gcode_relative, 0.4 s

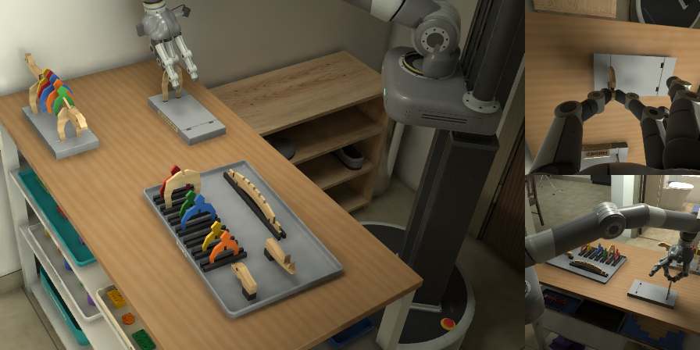R 765 -50 137, -18 -1 -98, -65 75 11, 0, tips 0 -13 176, 30 98 175, 0 11 178, -30 98 175. Camera 418 1649 1127, 2 -79 -62, -99 -10 9

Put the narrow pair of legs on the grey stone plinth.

G91 G1 X-0.2 Y0.5 Z-12.5 A0.0 B0.0 C0.0 S0.4
